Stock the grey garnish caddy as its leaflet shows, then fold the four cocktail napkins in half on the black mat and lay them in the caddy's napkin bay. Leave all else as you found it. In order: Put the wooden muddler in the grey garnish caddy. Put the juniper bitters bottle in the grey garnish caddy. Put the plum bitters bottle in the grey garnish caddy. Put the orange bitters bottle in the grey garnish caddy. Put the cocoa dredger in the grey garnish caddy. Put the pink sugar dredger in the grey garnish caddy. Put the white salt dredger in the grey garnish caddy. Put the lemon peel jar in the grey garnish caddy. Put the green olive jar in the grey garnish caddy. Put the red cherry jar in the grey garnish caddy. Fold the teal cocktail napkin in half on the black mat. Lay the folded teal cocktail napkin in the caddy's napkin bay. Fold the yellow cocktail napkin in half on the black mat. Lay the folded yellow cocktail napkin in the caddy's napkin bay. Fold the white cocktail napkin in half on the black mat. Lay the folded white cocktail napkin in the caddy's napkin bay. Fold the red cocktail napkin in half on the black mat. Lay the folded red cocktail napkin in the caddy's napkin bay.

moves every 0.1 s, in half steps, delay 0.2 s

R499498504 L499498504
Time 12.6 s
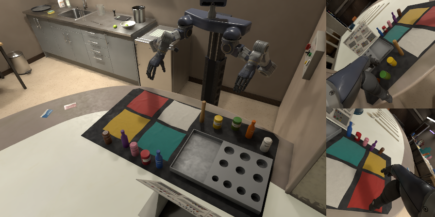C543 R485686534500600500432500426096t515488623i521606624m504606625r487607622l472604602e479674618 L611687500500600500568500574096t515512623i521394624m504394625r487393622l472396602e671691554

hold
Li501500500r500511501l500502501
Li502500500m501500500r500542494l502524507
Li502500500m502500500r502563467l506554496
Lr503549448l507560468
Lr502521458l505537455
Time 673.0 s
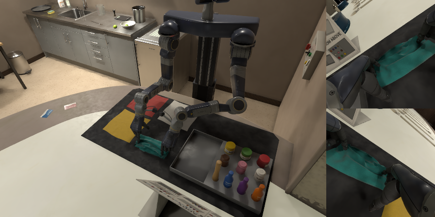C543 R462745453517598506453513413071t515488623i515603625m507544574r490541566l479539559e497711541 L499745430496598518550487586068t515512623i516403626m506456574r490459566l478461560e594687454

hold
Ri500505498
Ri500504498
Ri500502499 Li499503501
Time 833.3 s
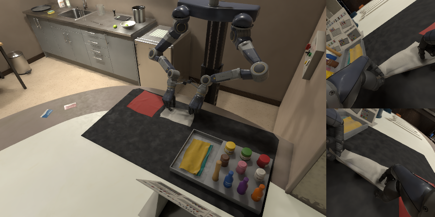C543 R508746517518597487445499417016t515525624i515568625m506543575r490540566l479539560e477694616 L539738494489599507550500586000t513463624i517448625m506455562r490457556l478458551e631661495

R495504493i500496500
R495504493502500500500t500507500i500494500
R495504495t500503500i500498500
R495504495t501514496i501489497m500500498r500500499l500500499
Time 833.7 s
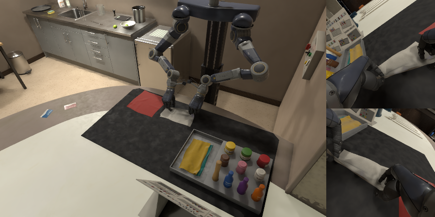C543 R508746516519597488444501417011t515527625i515564625m506543575r490540566l479539560e477694615 L540738495489599507550500586000t513463624i517448625m506455562r490457556l478458551e631661495

Rt502527491i503479492m500500497r500500497l500500497
R496504497t502528490i504479491m500500497l501500497
Rt501513495i502491496m500500497r500500497
Rt501508497i501495498m500500497r500500497l501501497
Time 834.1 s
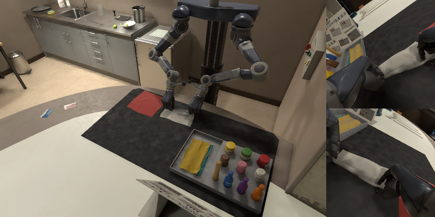C543 R507747515519598489444501417000t516538622i517552622m506543573r490541565l479539559e477694614 L540738494489599507550500586000t513463624i517448625m506455562r490457556l478458551e631661495

Rm500500497
Rt500507498i500495499m500500497r500500497l500500498
Rt500501500i500501501m500500497r500500497l500500498
Rt500502500m500500497l500500498
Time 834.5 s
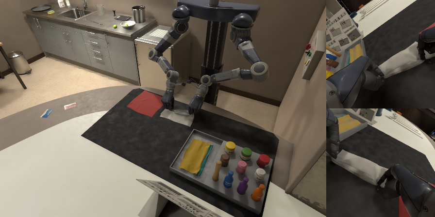C543 R507747514519597489444501417000t516538622i517553623m506544569r490540561l479540555e477694614 L539738494489599507550500586000t513463624i517448625m506455562r490457556l478458551e631661495

R502502502t500506499i500497499m500500497r499501498l500501498
Rt500508498i500495498
Rt501509497i501493497m500501498r500501499l500501499
Rt501511496i502491496r500501499
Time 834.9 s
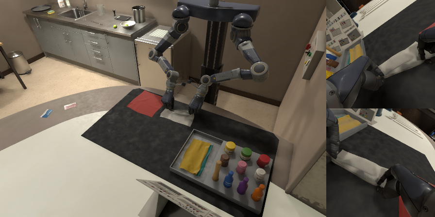C543 R507747514519597488444501417000t516538623i517553623m507544565r490541558l479540552e477694614 L539738494489599507550500586000t513463624i517448625m506455562r490457556l478458551e631661495

Rt501513496i502489496l500501499
Rt501514495i502488495r500501499
Rm500500499r500501499
Ri502487495
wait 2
R500502502t501515494
R500498502
R500494500500498500500 L502498500502500502500
R500490500498496500500 L502496500
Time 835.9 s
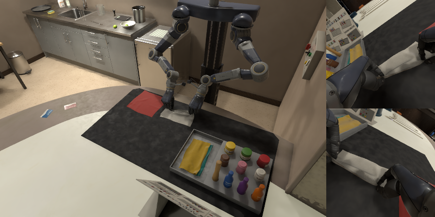C543 R507747514519597489444501417000t515539623i517553624m507545563r490543556l478542551e477694614 L539738494489599507550500586000t513463624i517448625m506455562r490457556l478458551e631661495

R500486500498496502500t501510497i501492497 L502496502502500502500
R500482500500496502500t500505499i500496499 L502496502501500504500
R500480500500496502500 L502496502501500504500
R502478500498494500500t501506498 L502496502501500504500
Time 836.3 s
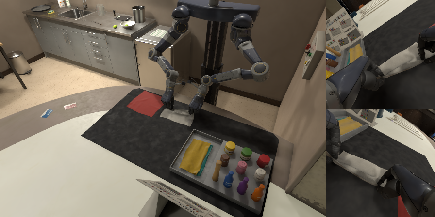C543 R506745514519597488446500416000t515539623i517553624m507545563r490543556l478542551e476693614 L540737494487599508550499586000t513463624i517448625m506455562r490457556l478458551e632661496

R500478498498494500500i501495498 L502496502501500506500
R498478498500496502500 L502496502
R500480500500496502500 L502496500501500504500
R500482500500496500500 L502496500501500504500
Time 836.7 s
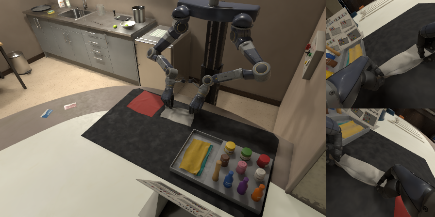C543 R506741514519598488449499414000t515539624i517553624m507545563r490543556l478542551e474691613 L539736494484598509550500586000t513463624i517448625m506455562r490457556l478458551e635662497

R500488500500496500500
R502492502 L502498502500500502500
R500494502
hold
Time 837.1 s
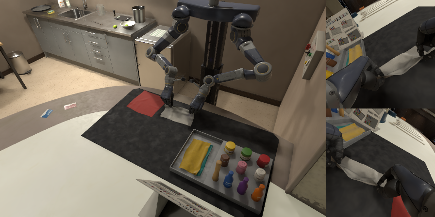C543 R506737513519598489452499412000t515539624i517553624m507545563r490543556l478542551e472689612 L540736494481598510550501586000t513463624i517448625m506455562r490457556l478458551e637662497

hold
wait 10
R500494500 L500494500
R498488500e491490494 L498488500
R496478497498498502500e487486492 L496480497
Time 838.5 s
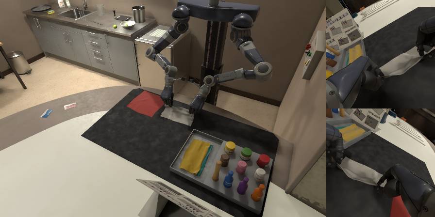C543 R506736513519598489452499412000t515539624i517553624m507545563r490543556l478542551e472689612 L540736494481598510550501587000t513463624i517448625m506455562r490457556l478458551e637663497

R495472495 L495472495
R493466493 L495466495500498500500
R494464491500498500500 L493464495e492476490
R494464491 L493466495498498500500e490476490
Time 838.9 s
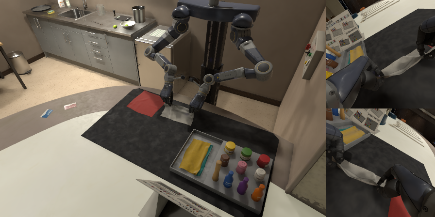C543 R505732512518598488453498412000t515539624i517553624m507545563r490543556l478542551e470687611 L539732493481598510550501587000t513463624i517448625m506455562r490457556l478458551e637660496

R493466493 L493468493e492478490
R493468495500498500500 L495470495e493480493
R493468495 L494468497500498500500e495480493
R491468492 L494468497
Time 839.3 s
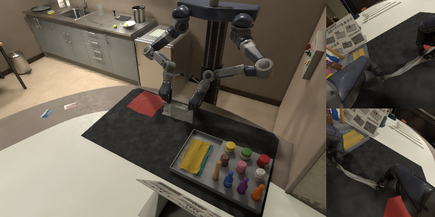C543 R503725510518598488454498411000t515539624i517553624m507545563r490543556l478542551e467684608 L537725491481598508549502587000t513463624i517448625m506455562r490457556l478458551e635655494

R491466492500498500500 L494466497500498500500
R491466492 L494466497
R491466492500498502500 L493466497500498500500
R489468492e486478487 L493468497500498500500
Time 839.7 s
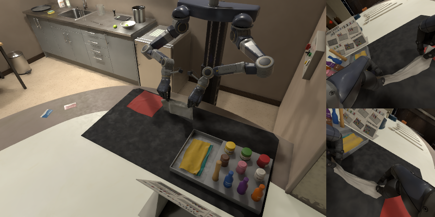C543 R501718508518598489455498411000t515539623i517553624m507545563r490543556l478542551e465680606 L536718490481598508548502588000t513463624i517448625m506455562r490457556l478458551e634651493

R491470492498498500500e488478490 L494470497500498500500
R493474495 L496474499
R495478495500498500500 L496478499e493484497
R496484497 L498484500500498500500e491482496
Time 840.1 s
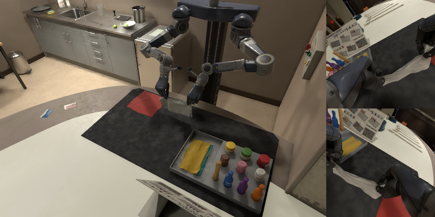C543 R499711505518598488456497410000t515539623i517553624m507545563r490543556l478542551e462676603 L534711489481598508546502589000t513463624i517448625m506455562r490457556l478458551e633648492

R498490500 L500490500e492492499
hold
hold
hold
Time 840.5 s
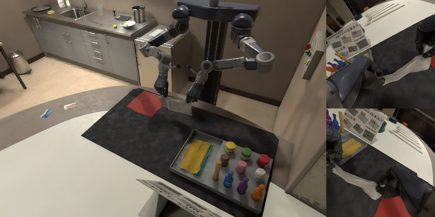C543 R498708504518598489457498410000t515539623i517553624m507545563r490543556l478542551e461674602 L533708488481598508545502589000t513463624i517448625m506455562r490457556l478458551e632644492

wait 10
B505501502
B513502504
L500500498 B522503507
B530505509
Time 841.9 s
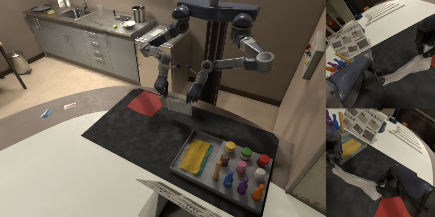C543 R498707504518598488457497410000t515539623i517553624m507545563r490543556l478542551e461674599 L533707488480598508545502589000t513462624i517448625m506455562r490457556l478458551e632645490

B537506512
B543507513
R502498500 B547507515
B550508516
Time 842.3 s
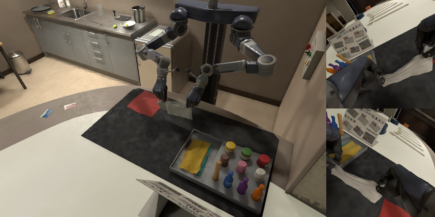C543 R496708487518598489460497408000t515539623i517553624m507545563r490543556l478542551e456674580 L532708472480598507542502591000t513462624i517448625m506455562r490457556l478458551e630645477

B551508516
B550508516
B548508515
B545508514
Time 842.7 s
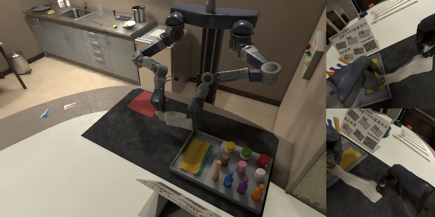C543 R494708465519598490464498407000t515539623i517553624m507545563r490543556l478542551e451673560 L531707452480598507539502592000t513462624i517448625m506455562r490457556l478458551e629645463

B541507513
B535505511
B527504509
B519503506
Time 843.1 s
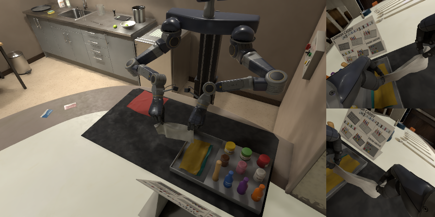C543 R494708440519598491468498405000t515539623i517553624m507545563r490543556l478542551e446674531 L532708428480598506534501594000t513462624i517448625m506455562r490457556l478458551e629645443

L500496508498500500500 B511502503
hold
hold
hold
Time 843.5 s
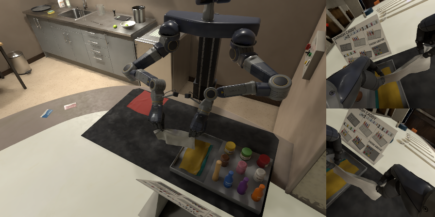C543 R494708432519598492470498405000t515539623i517553624m507545563r490543556l478542551e445674524 L532708421480598505533502595000t513462624i517448625m506455562r490457556l478458551e629645438

hold
hold
hold
hold
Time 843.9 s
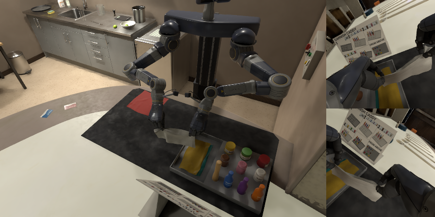C543 R494707433519598491470497405000t515539623i517553624m507545563r490543556l478542551e445674524 L532707422480598505533502594000t513462624i517448625m506455562r490457556l478458551e629645438

hold
hold
hold
hold
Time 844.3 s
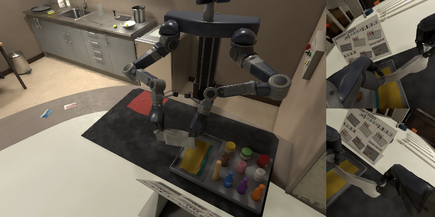C543 R494708432519598491470498405000t515539623i517553624m507545563r490543556l478542551e445674524 L532708421480598505533502594000t513462624i517448625m506455562r490457556l478458551e629645438

hold
hold
hold
hold
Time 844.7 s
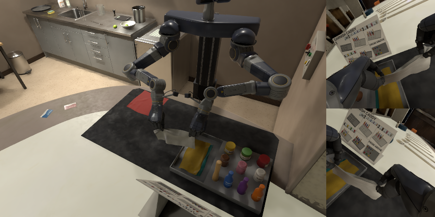C543 R494708432519598491470497405000t515539623i517553624m507545563r490543556l478542551e445674524 L532707421480598505533502594000t513462624i517448625m506455562r490457556l478458551e629645438

hold
hold
hold
hold
hold
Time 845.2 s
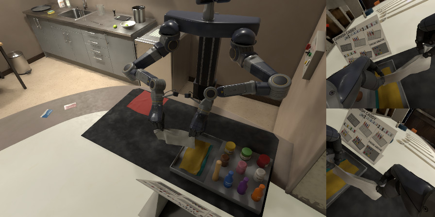C543 R494708432519598491470497405000t515539623i517553624m507545563r490543556l478542551e445674524 L532707421480598505533502594000t513462624i517448625m506455562r490457556l478458551e629645438

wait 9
R500498500500498500500 L501498506500498500500
R498498500500496500500 L500498508500496500500
R496498497500492502500 L499500514500494500500
R495498495500490502500 L501500518498490498500
R495498493500488502500 L498498524498486498500
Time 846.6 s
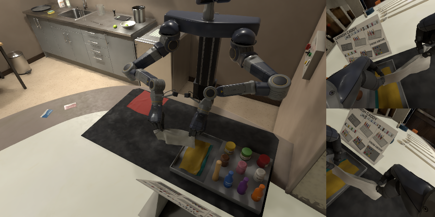C543 R494707432519598492473497404000t515539623i517553624m507545563r490543556l478542551e444673524 L532707423480598504530502595000t513462624i517448625m506455562r490457556l478458551e628645438

R494500491502484502500 L497498528500484498500
R494498489502482502500 L496500530500484498500
R496498489500482502500 L496498532499482496500
R498498489500482502500 L496498532499482496500e453504491
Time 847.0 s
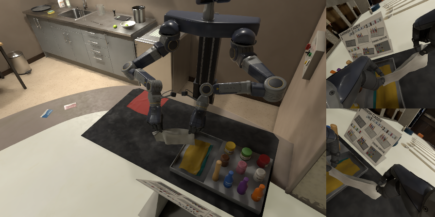C543 R492708430518598495482498402000t515539623i517553624m507545563r490543556l478542551e444671523 L531707427481598502520502598000t513462624i517448625m506455562r490457556l478458551e624647437

R500498490500482502500 L494500533499482496500t502492498i501507497e453504491
R500498490499482504500 L492500531501482496500t502493498i501506498e454508493
R502498490499482504500 L492498531500482498500e452510497
R503500493499482504500 L492500529501482496500
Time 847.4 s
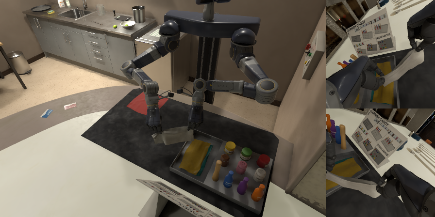C543 R492707427517598497496498400000t515539623i517553624m507545563r490543556l478542551e443668522 L530707434483599499507502600000t513462624i517448625m506455562r490457556l478458551e615648435

R505500493499484504500 L492502529501482496500
R507502493499482504500 L490502531499482496500
R507504493499482504500 L490504531499482496500
R509504494499482504500e501488484 L488506530501482496500
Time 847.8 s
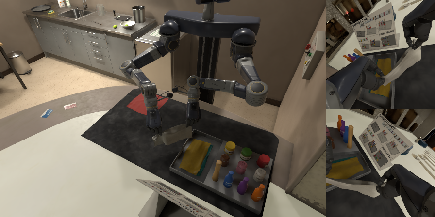C543 R492708425514599499511498401000t515539623i517553624m507545563r490543556l478542551e443666519 L528708440486599497491502600000t513462624i517448625m506455562r490457556l478458551e602652435

R511504494499482504500 L489506528501482494500
R513506494499484504500 L489506526501484494500e454502506
R513508494499486504500 L490506522501486496500e458494506
R515510495499486504500 L492510519500486498500e464494506
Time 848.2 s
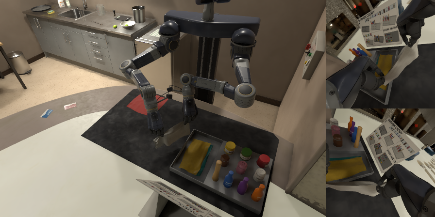C543 R494709423511599501525498403000t515539623i517553624m507545563r490543556l478542551e443664516 L525709446491599496478502598000t513462624i517448625m506455562r490457556l478458551e591655437

R517512495498486502500 L495514517502486498500e468500508
R518516493498486502500 L495516515501486496500e470498507
R520520493499486504500 L493520515501486496500e470496507
R520522493499488504500 L493522515502488498500e472500509
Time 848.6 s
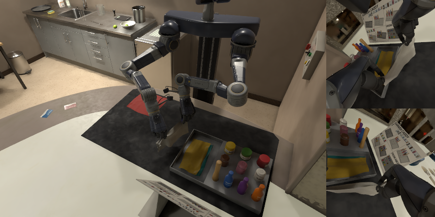C543 R497712421509600501535498406000t515539623i517553624m507545563r490543556l478542551e445665513 L523712450493600496468502595000t513462624i517448625m506455562r490457556l478458551e583654438

R517520495498488502500 L493520513502490498500e478502508
R517518497498490502500 L496520509500490498500e480506508
R517518497500492502500 L499518508500490498500
R513514498500494502500 L499512508
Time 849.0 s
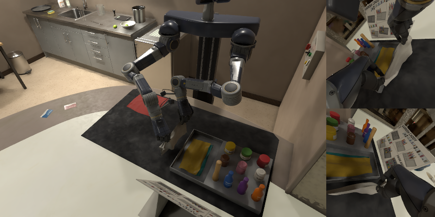C543 R500717420507600501543498410000t515539623i517553624m507545563r490543556l478542551e447666511 L522717452495600496460502592000t513462624i517448625m506455562r490457556l478458551e578655440

R508508500 L499508504500496500500
hold
hold
hold
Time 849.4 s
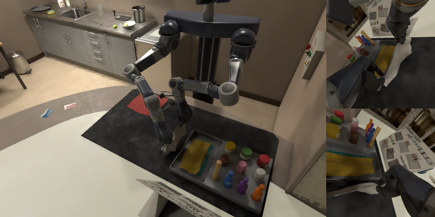C543 R502719419506600501546498411000t515539623i517553624m507545563r490543556l478542551e448668509 L521719453496600496456502590000t513462624i517448625m506455562r490457556l478458551e576656441

hold
hold
hold
hold
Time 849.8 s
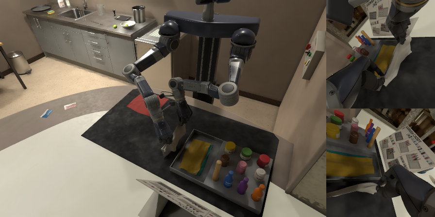C543 R502719419506600501546498411000t515539623i517553624m507545563r490543556l478542551e448668510 L521719453496600496456502590000t513462624i517448625m506455562r490457556l478458551e576656441

R508500500 L508500500
R513504496500498502500 L513502496
R522508492 L520508492
R529510487 L527512487
R531512486 L531512486500500498500
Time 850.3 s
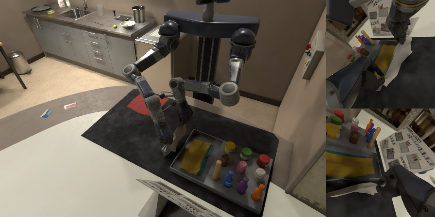C543 R503720418505600501546498411000t515539623i517553624m507545563r490543556l478542551e450668508 L523720452496600496457502590000t513462624i517448625m506455562r490457556l478458551e579657441

R531512486 L532512484
R531510486498500502500 L531512486e530498491
R533510486 L531512487e532494490
R533512486 L534512484
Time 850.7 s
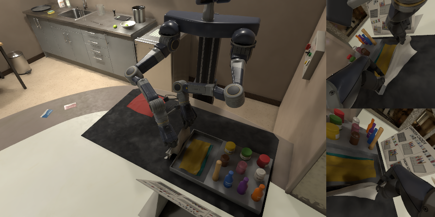C543 R509723415505600501547498412000t515539623i517553624m507545563r490543556l478542551e453669504 L528722449497600496457502590000t513462624i517448625m506455562r490457556l478458551e584658439

R534512484500500502500 L536512482500500498500
R536512482e528496471 L536512484
R534512484e526494472 L534514484
R531514486 L531514486
